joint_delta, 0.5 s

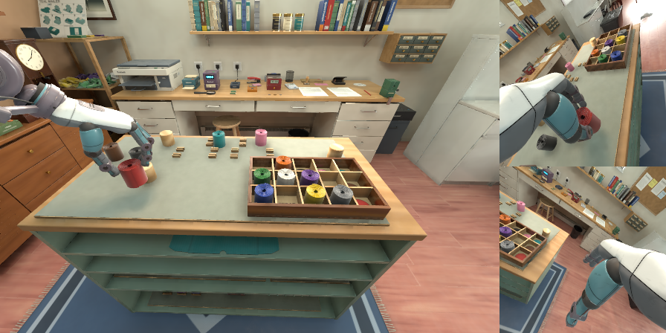R joints 36 81 48 116 88 -103 20, 512 -557 336, 0 0 -100, 100 0 0, 119, tips 21 -14 152, 30 130 154, 6 130 155. L joints 123 83 -73 123 101 -64 -5, 610 329 159, 0 -1 -100, -70 71 -1, 46, tips 21 -22 153, 30 -89 155, 6 -89 154. Torso joints 291. Base. Head 4 38. Camera 262 6 434, 79 6 -61, 7 -100 0

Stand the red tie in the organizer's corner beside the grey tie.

R503502502498503499500500t500500500i500500500 L552329456555374501743485t501490499i500507499m500503499 T497 B500500500 E499500
